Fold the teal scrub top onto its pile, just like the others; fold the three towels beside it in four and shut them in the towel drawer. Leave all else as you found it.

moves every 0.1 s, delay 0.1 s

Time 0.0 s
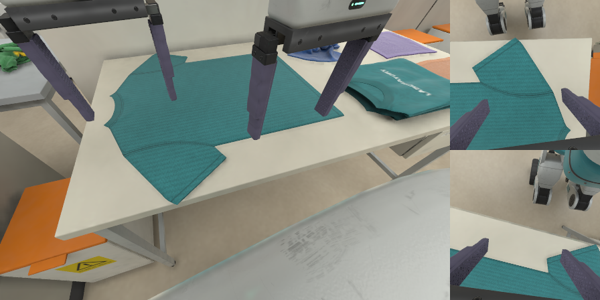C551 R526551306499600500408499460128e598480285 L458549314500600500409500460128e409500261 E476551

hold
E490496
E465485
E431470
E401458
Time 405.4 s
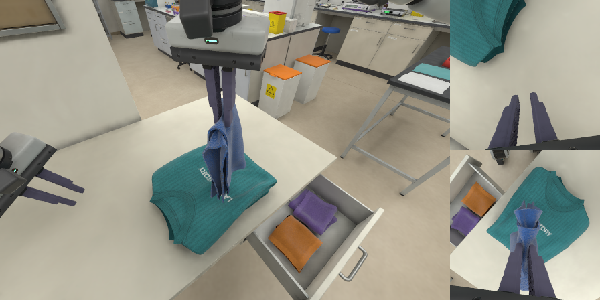C545 R498555324504599513405500530011e566505295 L409596304500597526474525407020e361536229 E500546

hold
hold
hold
hold
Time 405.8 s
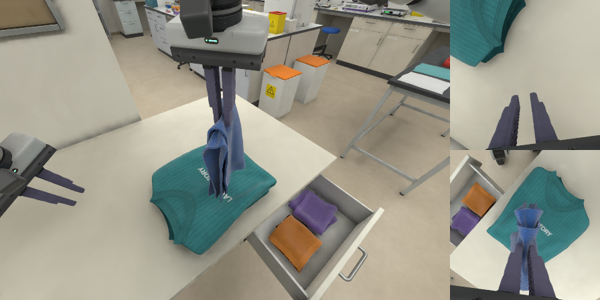C545 R498555324504599513405500530011e566505295 L409596304500597526474525407020e361536229 E500546

hold
hold
hold
hold
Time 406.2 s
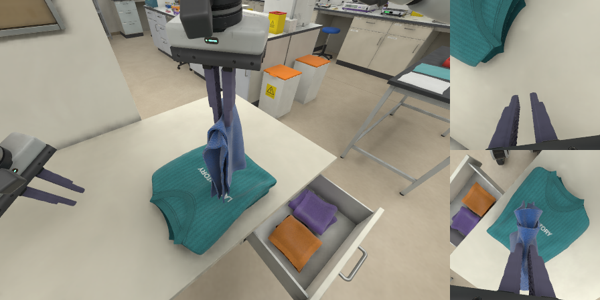C545 R498555324504599513405500530011e566505295 L409596304500597526474525407020e361536229 E500546

hold
hold
hold
hold
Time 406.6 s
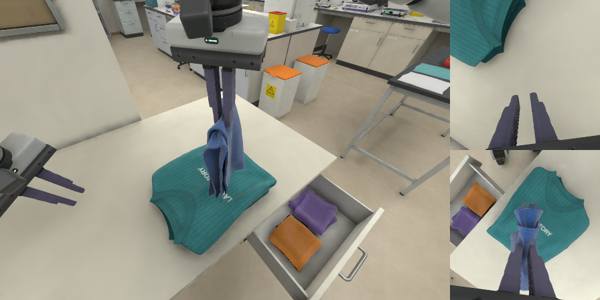C545 R498555324504599513405500530011e566505295 L409596304500597526474525407020e361536229 E500546

hold
hold
hold
hold
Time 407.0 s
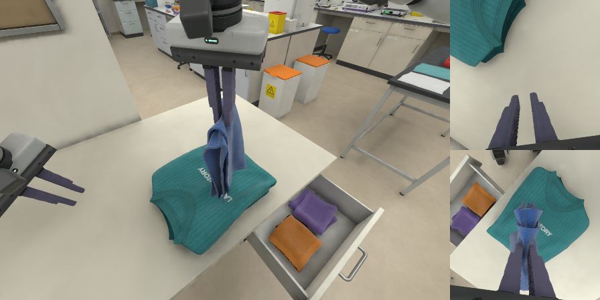C545 R498555324504599513405500530011e566505295 L409596304500597526474525407020e361536229 E500546

hold
hold
hold
hold
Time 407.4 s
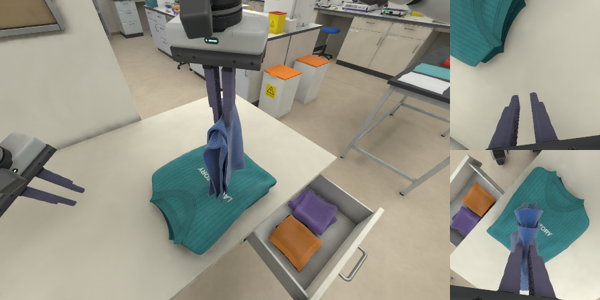C545 R498555324504599513405500530011e566505295 L409596304500597526474525407020e361536229 E500546

hold
hold
hold
hold
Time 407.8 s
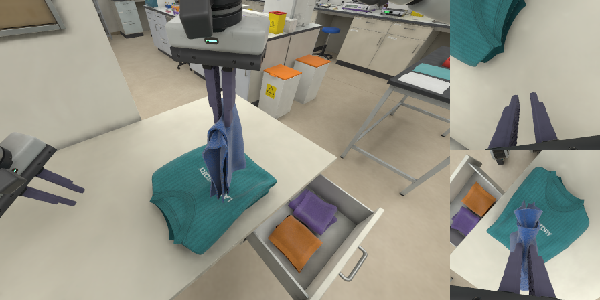C545 R498555324504599513405500530011e566505295 L409596304500597526474525407020e361536229 E500546

hold
hold
hold
hold
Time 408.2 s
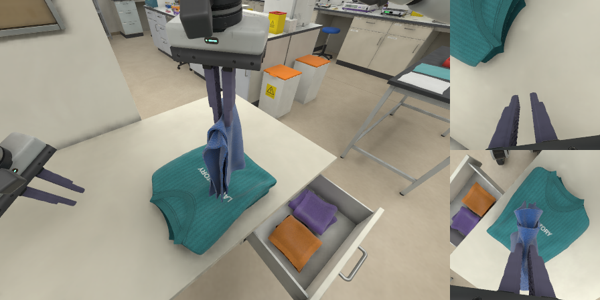C545 R498555324504599513405500530011e566505295 L409596304500597526474525407020e361536229 E500546

hold
hold
R504500500500499500500
R509500499500498499500
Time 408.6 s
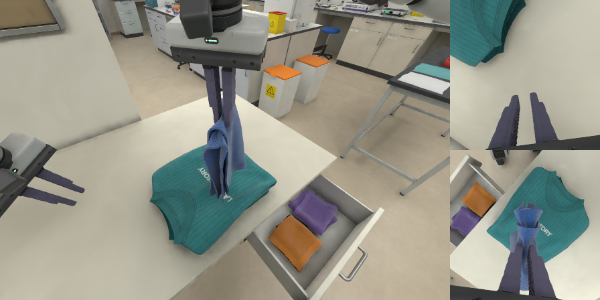C545 R498556324504599513405500530011e566505295 L409596304500597526474525407020e361536229 E500546

R516500499500497499500e515495496
R523500499500495499500e522491492
R530500498500493498500e527495492
R535500497500491497500e530502493
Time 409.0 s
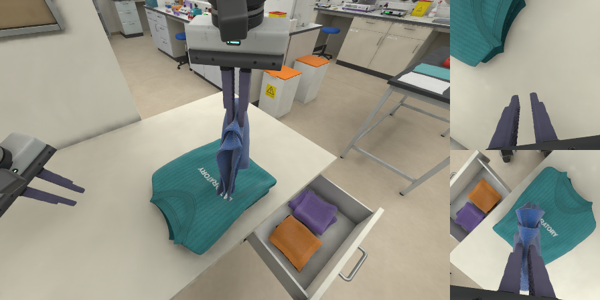C545 R508556323505599514402502522011e575503293 L409596304500597526474525407020e361536229 E500546

R539500498500490497500e533504492
R542501498499489497500e535506490
R543501498499489497500e535505487
R543501498500489496500e534498482
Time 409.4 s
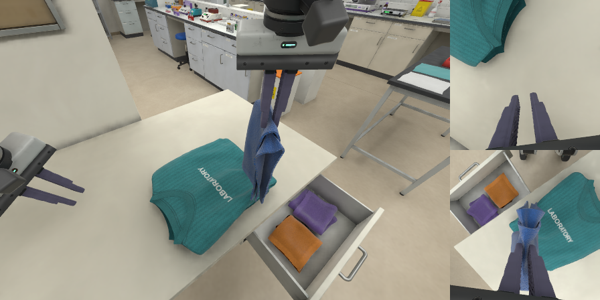C545 R526556322506599514400506506011e591505288 L409595304500597526474525407020e360536229 E500546

R542501498500489496500e532498480
R541501499500489496500e530504482
R539502500500490496500e527508484
R536502500500491496500
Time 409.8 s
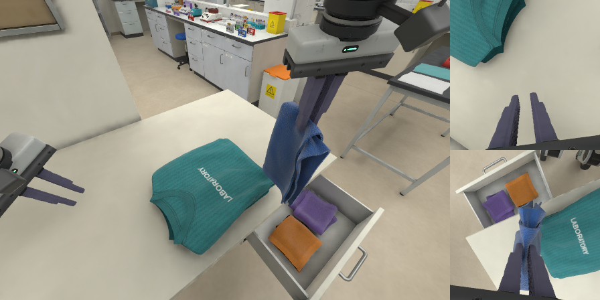C545 R542557322509598516401510492011e602506282 L409596304500597526474525407020e361536229 E500546

R537504500499491496500
R539505501499491495500
R540507501499491495500
R541509501499491495500
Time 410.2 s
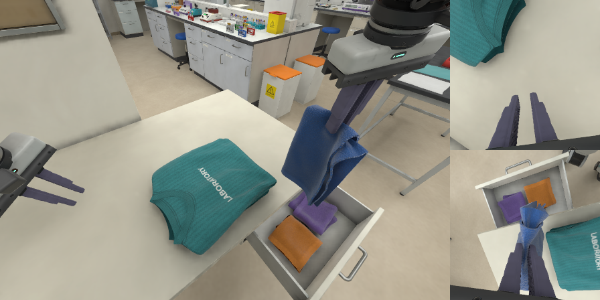C545 R561559322513598516404516477010e614512273 L409596304500597526474525407020e360536229 E500546

R541511501499490494500
R540512501499490494500e518510480
R538512502499491494500
R536512502499492494500
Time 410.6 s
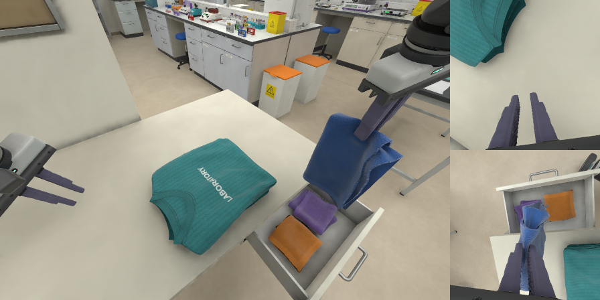C546 R576563322517597517409522465010e621516266 L409595304500597526474525407020e360536229 E500546

R533514503499492494500
R529515503500493495500
R523515504500494496500
R517515505500495496500
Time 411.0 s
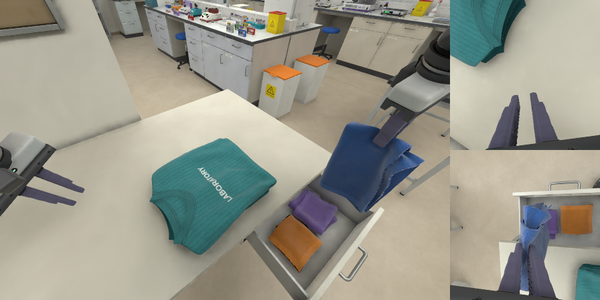C545 R590570324522596518415528455010e626521260 L409595304500597526474525407020e360536229 E500546

R512517505501497496500
R510520505501497497500
R509522505501497497500
R508525505501498497500
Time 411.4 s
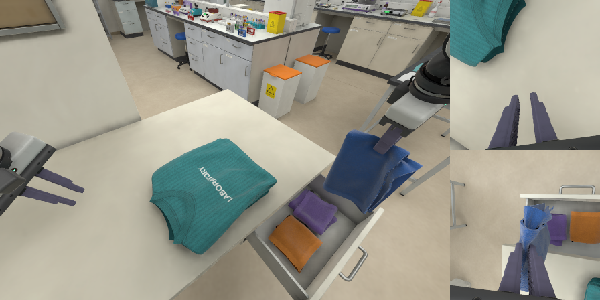C545 R596578326526595520419532451010e628525258 L409595304500597526474525407020e361536229 E500546

R507528505501498497500
R507529505501497497500
R507530504501497497500e502507498
R506529504502498498500e502504497
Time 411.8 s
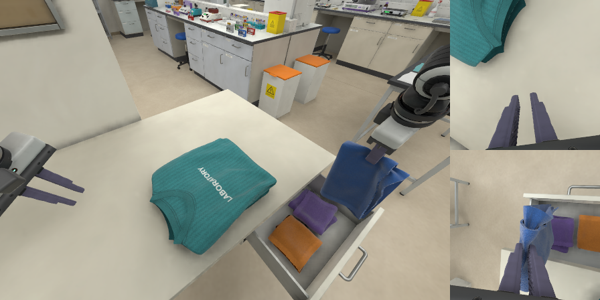C545 R599591328529593521422536449010e629529257 L409595304500597526474525407020e361536229 E500546

R505528503502499498500
R504526503501499498500
R504522503501498498500
R503518502
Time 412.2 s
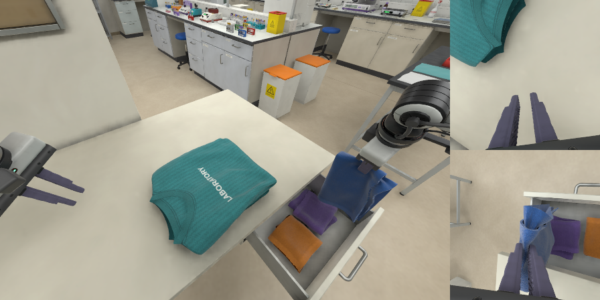C545 R601603329531592523424539448010e629531257 L409595304500597526474525407020e361536229 E500546

R502513501
R501508501500499499500
hold
R500501500
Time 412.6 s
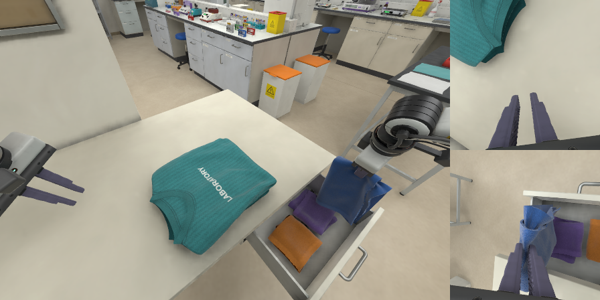C545 R602608330532592524425540448010e629533257 L409595304500597526474525407020e360536229 E500546

hold
hold
hold
hold
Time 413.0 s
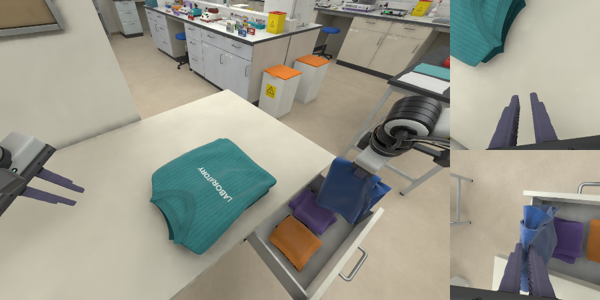C545 R602608330532592524425540447010e629533258 L409595304500597526474525407020e361536229 E500546

hold
hold
hold
hold
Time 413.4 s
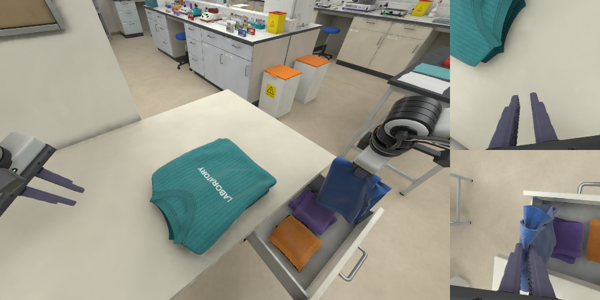C545 R602608330532592524425540447010e629533258 L409595304500597526474525407020e361536229 E500546

hold
hold
hold
hold
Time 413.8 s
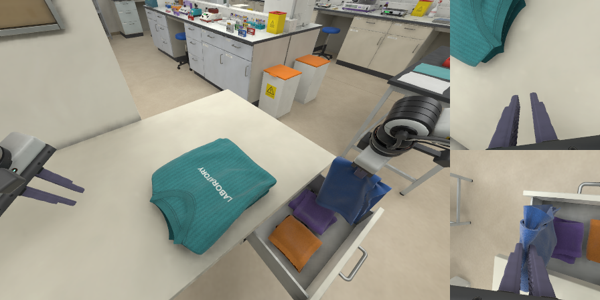C545 R602608330532592524425540447010e629533258 L409595304500597526474525407020e361536229 E500546

hold
R500501500501499499500
R499504501
R498507501
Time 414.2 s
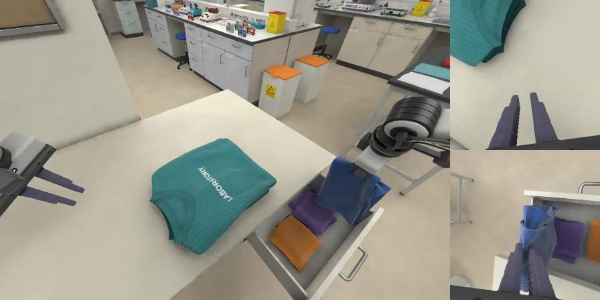C545 R602609330532591525426541447010e629533258 L409595304500597526474525407020e361536229 E500546

R498509501501500499500
R498512501501500498500
R497514501501499498500
R497514501501499498500
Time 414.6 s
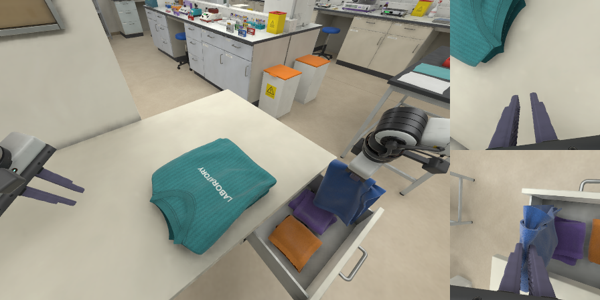C545 R601613330534590526426543448010e628534259 L409595304500597526474525407020e360536229 E500546

R496514501502499498500
R496514500
R496513498501500498500
R494513496501500498500
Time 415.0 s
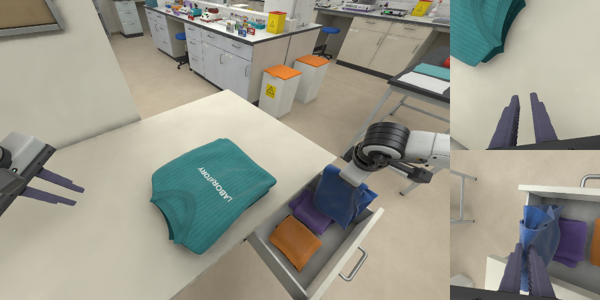C545 R599619331536589528427545448010e627536262 L409595304500597526474525407020e361536229 E500546

R490513495502499498500
R488514492501499498500
R487515490501499498500
R486515490501500498500
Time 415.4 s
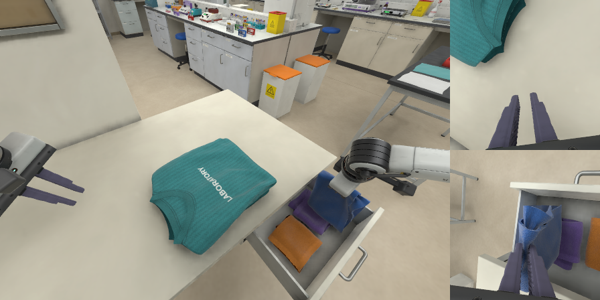C545 R595625328538588529429548448010e625539265 L409595304500597526474525407020e360536229 E500546

R486515490501500498500
R485517489501500498500
R485518488501500498500
R484519487501500498500
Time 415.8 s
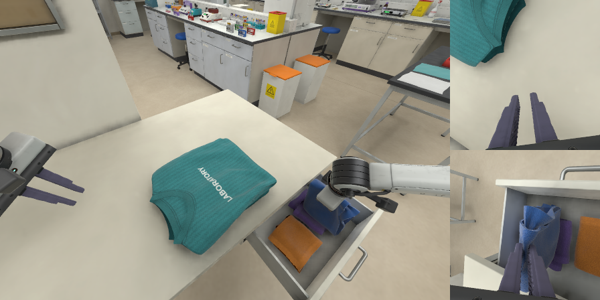C545 R588633323540586531430551449010e622543269 L409595304500597526474525407020e361536229 E500546

R483519487502500499500
R483520487502499498500
R483520487
R483519487501500499500
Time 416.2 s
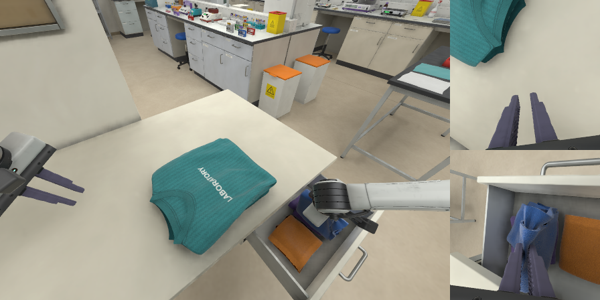C545 R581641317542584533432554450010e617549275 L409595304500597526474525407020e361536229 E500546

R484517488
R484517488500500499500
R484517488
R484517487501500499500
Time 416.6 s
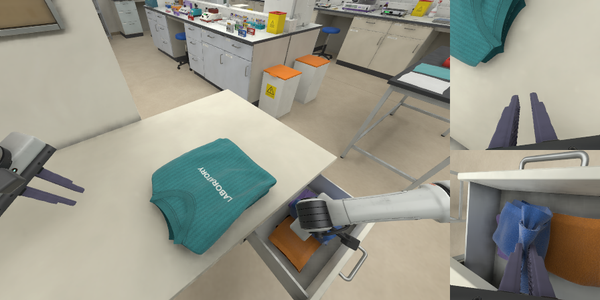C545 R574649312543584533432554450010e611555279 L409595304500597526474525407020e361536229 E500546

R484517487
R484516487
R484515488
R487513490500500499500
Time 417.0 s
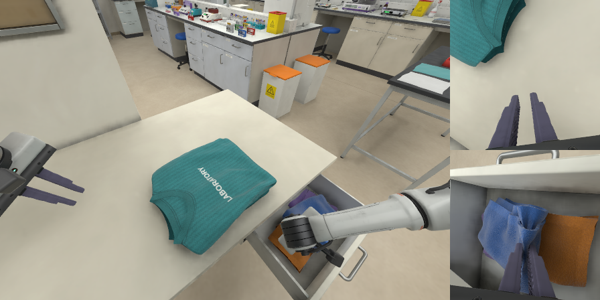C545 R566657306544583534433555451010e604563282 L409595304500597526474525407020e361536229 E500546

R489511491
R491508493
R495505496
R498503499
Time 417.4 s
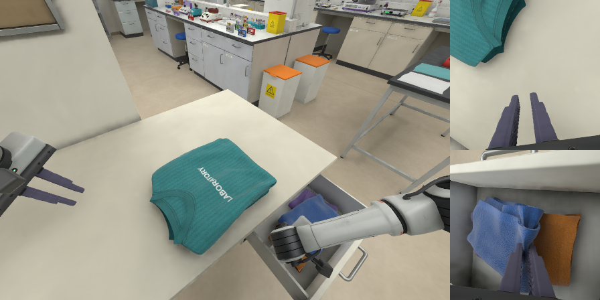C545 R562661303544583534433556451010e598568284 L409595304500597526474525407020e361536229 E500546

hold
hold
R500499500
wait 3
R498500498
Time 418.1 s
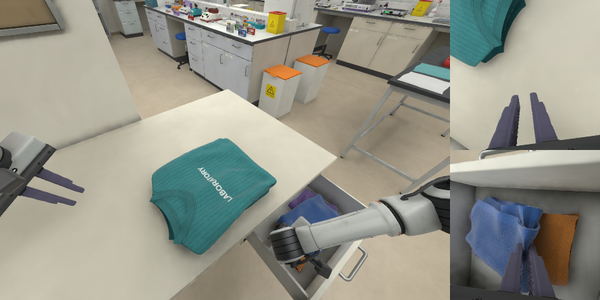C545 R562661303544583534433556451010e598569284 L409595304500597526474525407020e361536229 E500546

R496500497
R493500495500500500500
R492500494
R493500494
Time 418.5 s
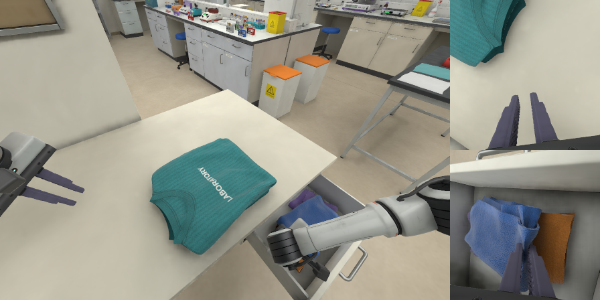C545 R560661301544583534433555451010e596569284 L409595304500597526474525407020e361536229 E500546

R495500496499500501500
R497500498
R499500499500500500500
R500500500
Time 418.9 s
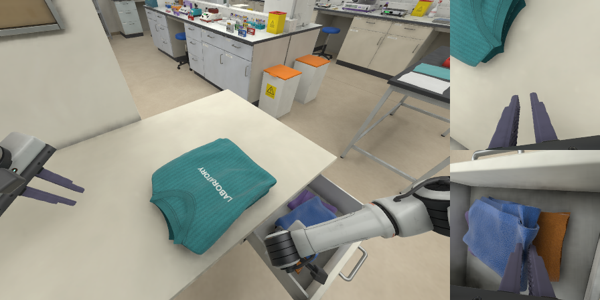C545 R558661300543584533432554451010e595570285 L409595304500597526474525407020e360536229 E500546

hold
hold
R500500500500500500518
hold
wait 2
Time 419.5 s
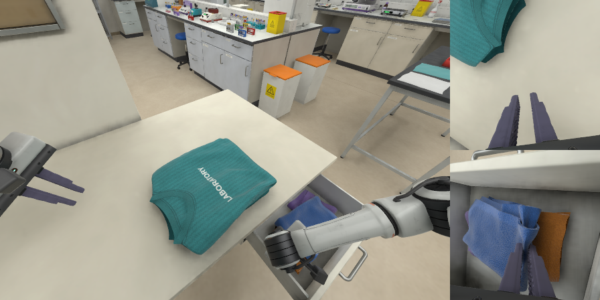C545 R558661300543584533432554451019e595570285 L409595304500597526474525407020e361536229 E500546

hold
R500499499
R499499499
R498499499
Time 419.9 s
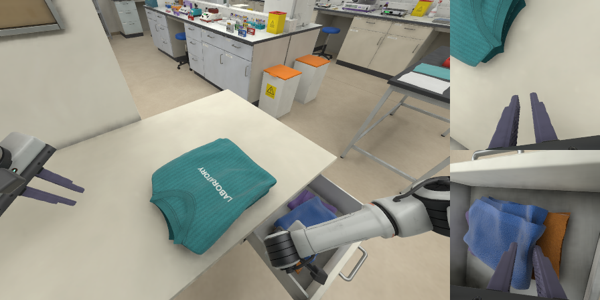C545 R558661299543584533432554451028e595570285 L409595304500597526474525407020e361536229 E500546

R497499498
R495498496499500501500
R493497495499500502500
R493496495499500502500
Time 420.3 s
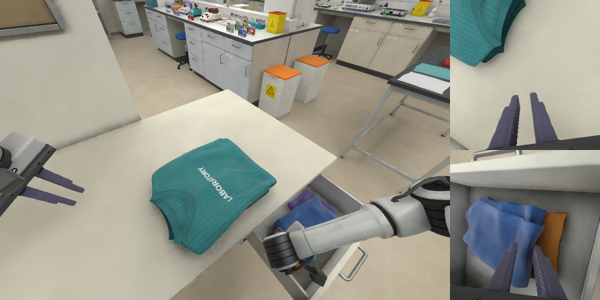C545 R556661298543584533432554450028e595570285 L409595304500597526474525407020e361536229 E500546

R493496495498500502500
R494495496498500503500
R496493497498500503500
R498488497498500503500
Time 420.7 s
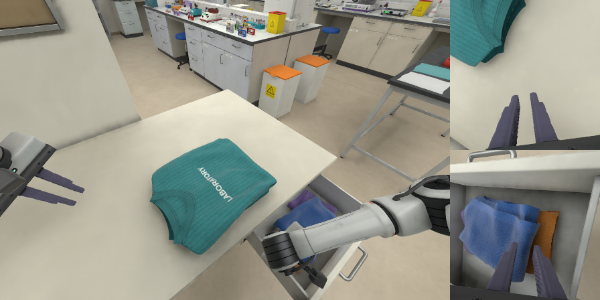C545 R553659296540587531430550449028e595570285 L409595304500597526474525407020e361536229 E500546

R499483498497500503500
R499479498497500503500
R499478498497500504500
R501480499497500504500
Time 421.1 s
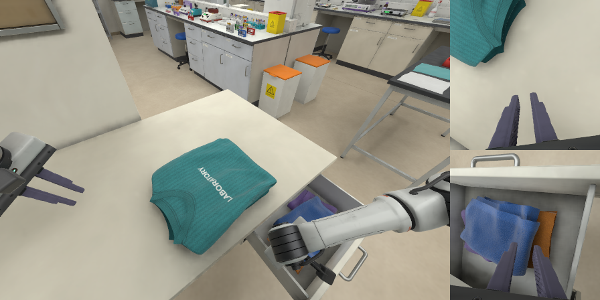C545 R553650295535590527428544447028e601563285 L409595304500597526474525407020e361536229 E500546

R504481500497501504500
R511481501497504505500
R518481502498506507500
R524481504499508508500
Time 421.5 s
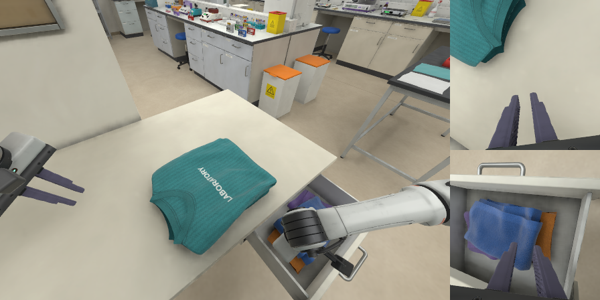C546 R555643295529593522424537447028e607558282 L409595304500597526474525407020e361536229 E500546

R529481504499510508500
R533481505499511508500
R535482506499511509500
R535483506499512508500
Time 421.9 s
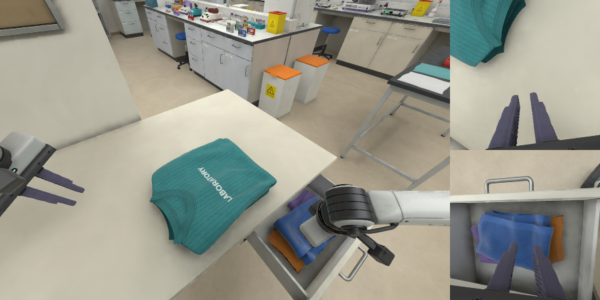C545 R567634297520596517413526458028e623548266 L409595304500597526474525407020e361536229 E500546

R533485506499511507500
R529487505499510506500
R525489504500509505500
R518492503500506504500
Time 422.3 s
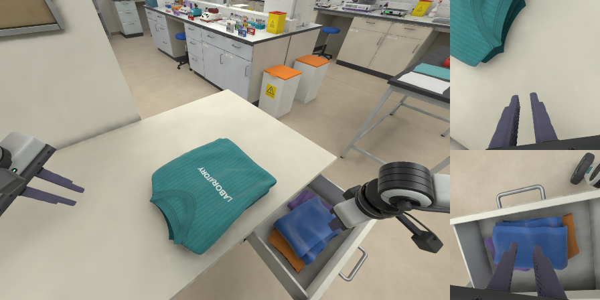C545 R581628299511599513405514473028e633542248 L409595304500597526474525407020e361536229 E500546

R512496502500504502500
R506498501500502501500
hold
R500500500
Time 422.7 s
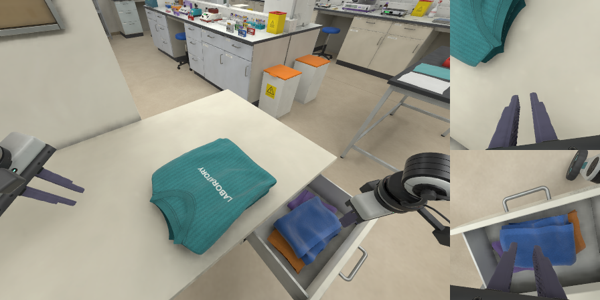C545 R587625300507599513403510480028e635540241 L409595304500597526474525407020e361536229 E500546

hold
R500501500500500500472
R501501498500502500500
R504501495500504501500
R506501491500506502500
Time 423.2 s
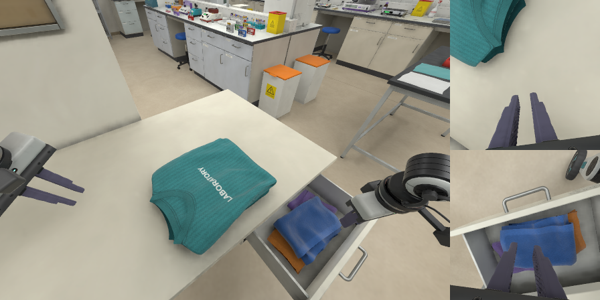C545 R587625300508599513402510481025e635540241 L409595304500597526474525407020e361536229 E500546

R509502488500508503500
R511503486501511504500
R512504483501513505500
R513504481501515505500
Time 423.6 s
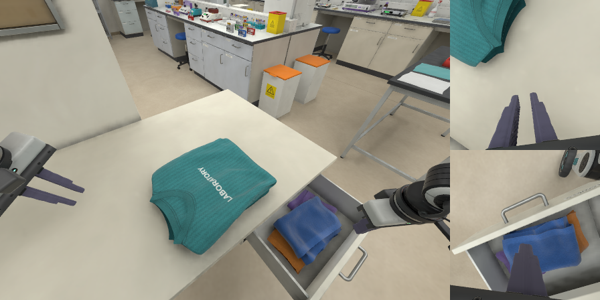C546 R591626294504599513400505496000e636539233 L409595304500597526474525407020e361536229 E500546

R514504481500516506500
R515505481500517506500
R515505481501517506500
R513506481501516506500
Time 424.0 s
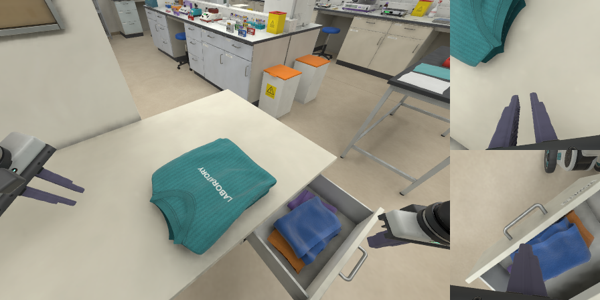C545 R598628286499599513402496520000e636537218 L409595304500597526474525407020e361536229 E500546

R512506483500516505500
R510506487500515505500e496499478
R508507489500514505500
R507509490499514505500
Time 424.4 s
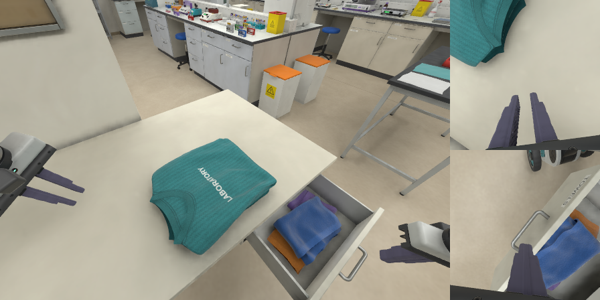C546 R602631279494599515410488542000e634535206 L409596304500597526474525407020e361536229 E500546

R506512490499515505500
R504515492500516505500
R504517492500517505500
R503519492499516505500
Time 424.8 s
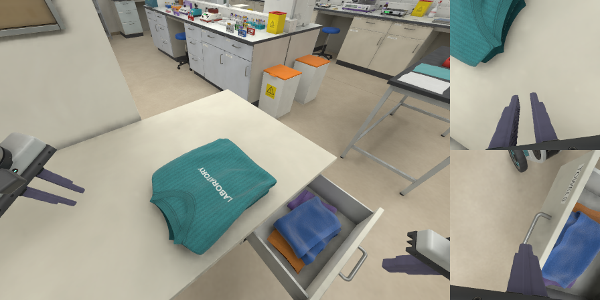C545 R605638275489598516426481565000e633534202 L409596304500597526474525407020e361536229 E500546

R502520493499514505500
R501520495500511504500
R501519496500508502500e502504505
R500518498500504501500e502507509
